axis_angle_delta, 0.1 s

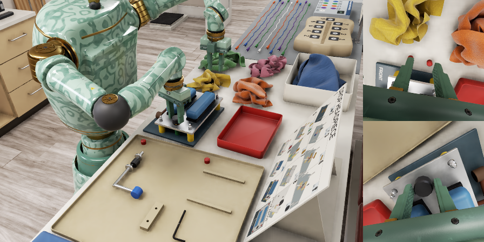R 411 -54 85, 1 0 -100, -94 33 -1, 36. L 433 259 132, -1 0 -100, 100 -5 -1, 34. Base. Camera 881 -894 737, -39 72 -57, 90 44 -6

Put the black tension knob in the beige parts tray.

right position: 0.0 0.0 0.0; gripper: 0.0
left position: 0.0 0.0 0.0
base: 0.0 0.0 0.0
